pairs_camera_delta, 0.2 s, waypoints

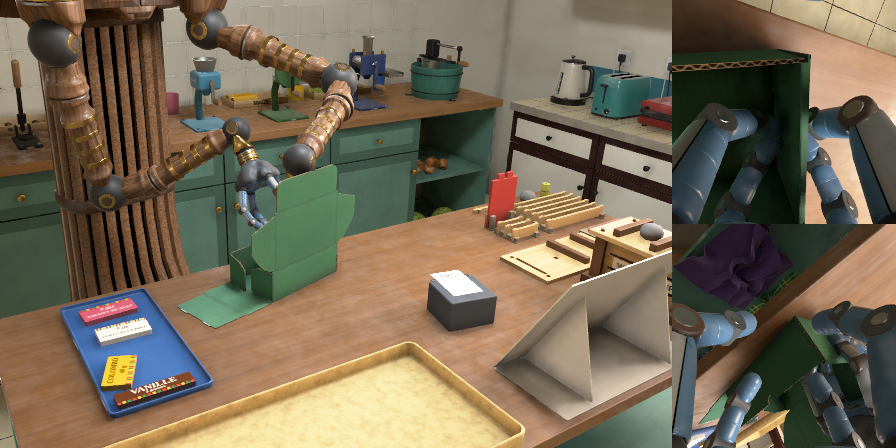R -174 -10 1875, 40 91 -12, 52 -33 -79, 79, tips 0 -49 179, 50 0 179, 0 50 179, -50 0 179. L -61 66 1794, 10 78 62, -6 -61 79, 12, tips 0 21 175, 13 -2 171, 3 -11 170, -13 10 171. Base. Camera 807, 2 -92 -39

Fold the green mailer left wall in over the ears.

R: position x=+26 y=+7 z=-13 rotation rx=-0.8 ry=+1.3 rz=+0.7 grip=+1 index index_x=+0 index_y=+0 index_z=+0 middle middle_x=+0 middle_y=+0 middle_z=+0 ring ring_x=+0 ring_y=+0 ring_z=+0 | L: position x=-2 y=+7 z=+5 rotation rx=+0.9 ry=-0.4 rz=+0.0 grip=-12 thumb thumb_x=+0 thumb_y=-20 thumb_z=-13 index index_x=-24 index_y=+1 index_z=-17 middle middle_x=-3 middle_y=+22 middle_z=-16 ring ring_x=+24 ring_y=-10 ring_z=-17 | base forward=+0 left=+0 turn_left=+0.0
